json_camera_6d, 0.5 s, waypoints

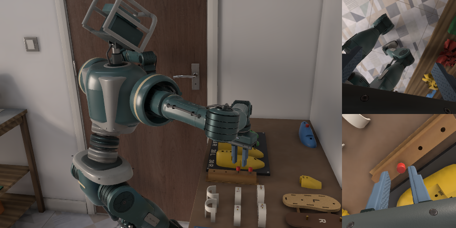R 256 177 1265, 4 93 36, -77 -21 61, 29. L -95 -53 1580, 5 93 36, 99 0 -13, 110. Base. Camera 716, -4 -93 -36
{"right": {"position": [0.256, 0.177, 1.265], "rotation": [-0.642, 0.302, -0.705, -0.766, -0.207, 0.609], "gripper": 0.029}, "left": {"position": [-0.095, -0.053, 1.580], "rotation": [0.117, -0.361, 0.925, 0.992, -0.003, -0.126], "gripper": 0.110}, "base": [0.000, 0.000, 0.000]}

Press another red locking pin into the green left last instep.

{"right": {"position": [0.253, 0.183, 1.271], "rotation": [-0.643, 0.302, -0.704, -0.765, -0.208, 0.610], "gripper": 0.029}, "left": {"position": [-0.094, -0.053, 1.580], "rotation": [0.117, -0.361, 0.925, 0.992, -0.003, -0.127], "gripper": 0.110}, "base": [0.000, 0.000, 0.000]}
